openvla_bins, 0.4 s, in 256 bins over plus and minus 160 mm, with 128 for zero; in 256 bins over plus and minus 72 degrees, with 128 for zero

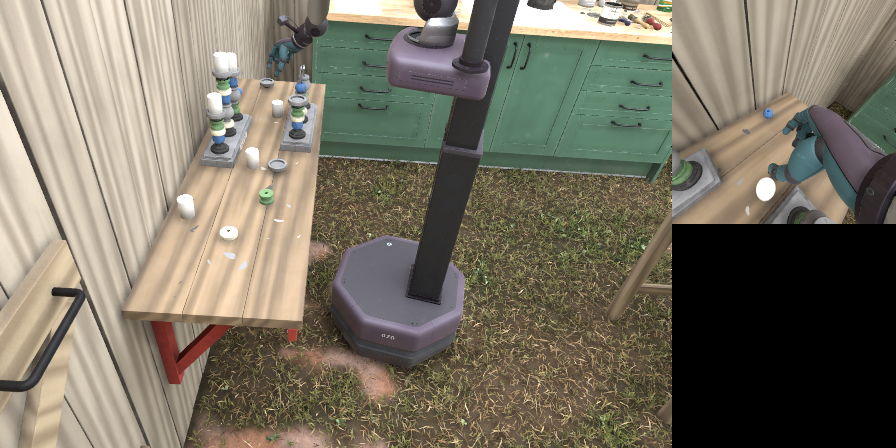R -222 -547 1680, -46 80 38, -46 -58 67, 35, tips 15 13 124, 15 81 125, 7 43 74, -10 40 66, -21 39 60. Base. Camera 1625, 6 -77 -64

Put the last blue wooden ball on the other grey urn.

71 128 182 126 138 141 91 128 128 128 128 128 128 128 128 128 128 128 128 128 128 128 128 128 128
